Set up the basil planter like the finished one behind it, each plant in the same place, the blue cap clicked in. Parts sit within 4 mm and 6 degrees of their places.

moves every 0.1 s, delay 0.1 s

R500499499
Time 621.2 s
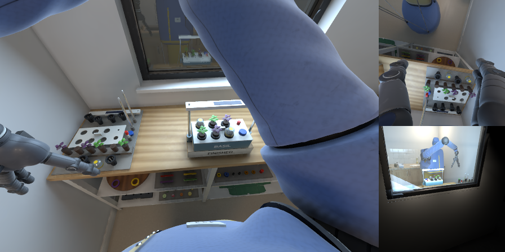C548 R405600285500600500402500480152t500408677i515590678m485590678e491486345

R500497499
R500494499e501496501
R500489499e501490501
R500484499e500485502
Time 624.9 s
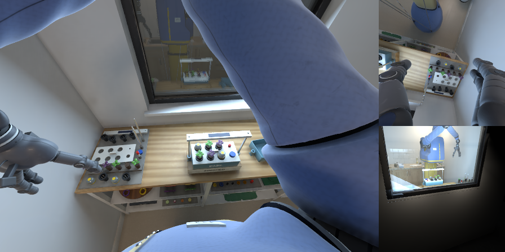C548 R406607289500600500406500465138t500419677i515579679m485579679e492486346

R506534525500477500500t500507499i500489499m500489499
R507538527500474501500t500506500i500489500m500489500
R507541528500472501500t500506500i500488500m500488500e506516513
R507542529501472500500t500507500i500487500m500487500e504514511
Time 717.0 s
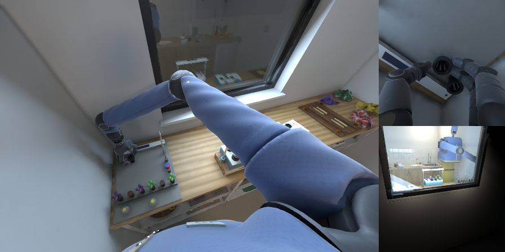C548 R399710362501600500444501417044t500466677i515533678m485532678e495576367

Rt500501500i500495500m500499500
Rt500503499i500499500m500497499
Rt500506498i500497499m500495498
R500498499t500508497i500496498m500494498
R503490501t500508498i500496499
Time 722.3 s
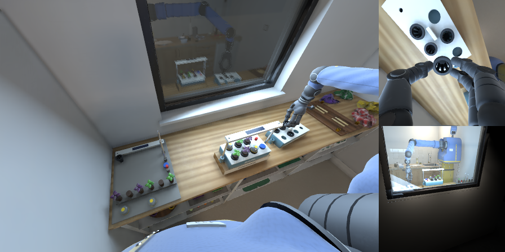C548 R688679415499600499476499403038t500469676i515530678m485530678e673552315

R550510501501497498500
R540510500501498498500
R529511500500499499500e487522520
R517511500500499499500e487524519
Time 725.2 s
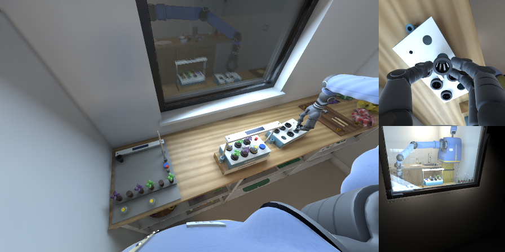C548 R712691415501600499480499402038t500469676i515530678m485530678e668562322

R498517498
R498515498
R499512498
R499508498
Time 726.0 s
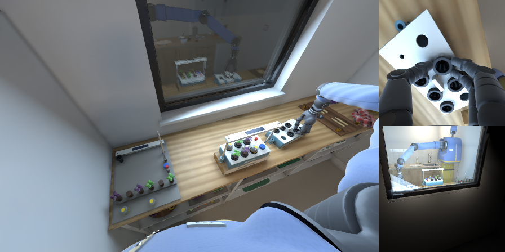C548 R712701415501600500480500402040t500468677i515530678m485530678e667567324

Rt500497500i500503500m500504500
Rt500496500i500504500m500505500
Rt500494500i500505500m500506500
R499498498t500494500m500506500
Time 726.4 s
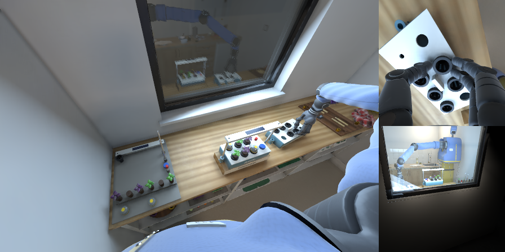C548 R712701415501600499480500402045t500466677i515533678m485533678e666567324

Rt500495500m500505500
Rm500504500
Rt500499500
Rm500501500
Rt500504500i500497500m500497500
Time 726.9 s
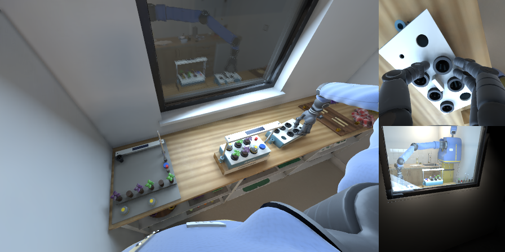C548 R712701415501600499480499402055t500460677i515536678m485539678e666567324

Rt500507499i500495499m500494499
Rt500508498i500494499m500493499
R499497498t500505499i500497499
R497488498t500496501i500504501m500502501
R493478499t500493502i500506501m500505501
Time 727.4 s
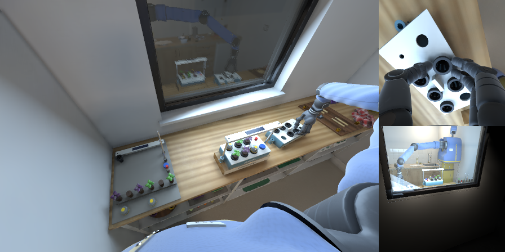C548 R712701415501600499480499402042t500467675i515532677m485532677e667566323

R483473499i500506501
R470473499t500497500
R458475499
R449477498500500501500m500501500
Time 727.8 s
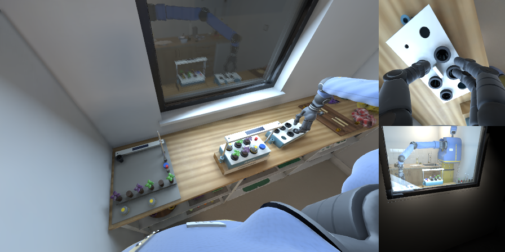C548 R703690415501600500480500402054t500461677i515537678m485537678e672560317

R442478497e504490494
R438479497
R435480497
R433482496
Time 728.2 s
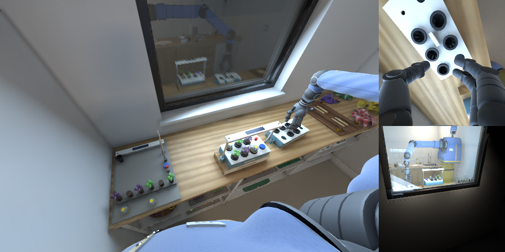C548 R678681415501600501480501402054t500461676i515538678m485538678e675556312

R433484495
R432485495e494495511
R433486495e492494514
R432485495e490495517
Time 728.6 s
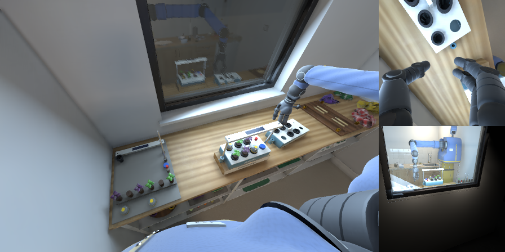C548 R650675414501600501480501402054t500461676i515538678m485538678e673553314

R433486494e488496519
R433486494e485495522
R434486494e485496522
R433486494e483496524
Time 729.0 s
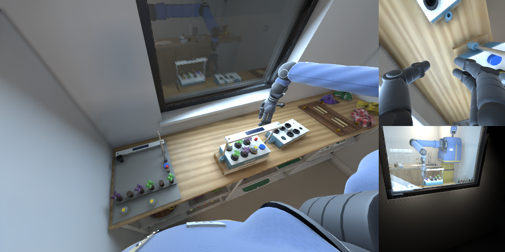C548 R621670412501600500480501402054t500461676i515538678m485538678e669551322

R433485494e481495526
R434485493e477493528
R434485489
R435486486
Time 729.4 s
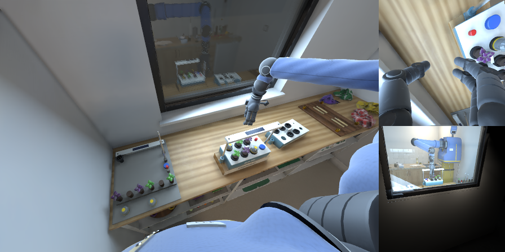C548 R593663410501600500480501402054t500461676i515538678m485538678e660547333

R435485485
R435488484e470486529
R434488484e463468531
R434487485e459468531
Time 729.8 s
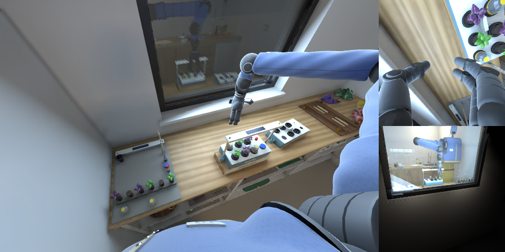C548 R565658404501600500480501402054t500461676i515538678m485538678e646540346

R434487484e460482529
R436487484e461492527
R435488484e454482527
R435488485e449477526
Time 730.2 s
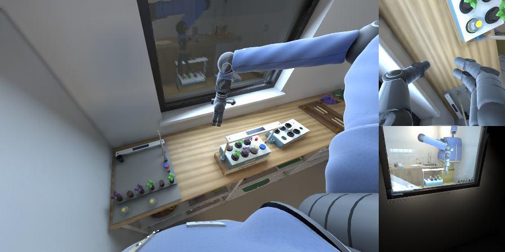C548 R538654398501600500480500402054t500461676i515538678m485538678e627531359

R434488485e450484524
R435489485e451493522
R436490485e449497521
R435490485e447497519
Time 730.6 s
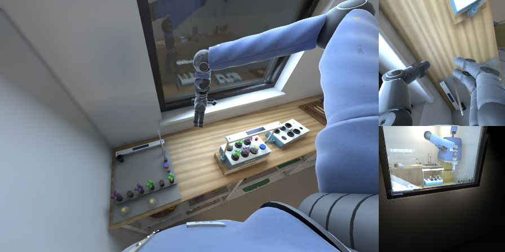C548 R510649392501600500480500402054t500461676i515538678m485538678e604525369

R434492484e446497517
R434492484
R434493485
R435496484e442503510
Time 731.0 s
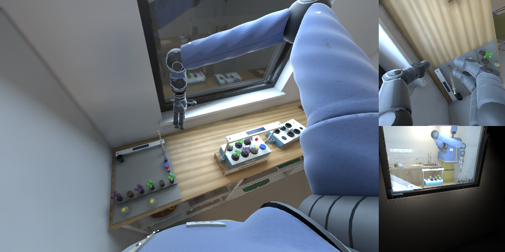C548 R481646386500600500480500402054t500461676i515538678m485538678e578524376

R435502484e440505508
R435507484e439510506
R437514484e440515504
R438520485e441520502
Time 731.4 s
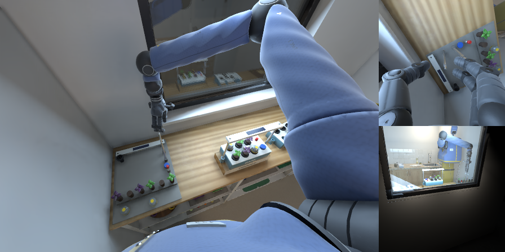C548 R454648380501600500480500402054t500461676i515538678m485538678e551527379

R440525485e443524500
R442529485e443526497
R445533485e444528494
R446537485e444531491
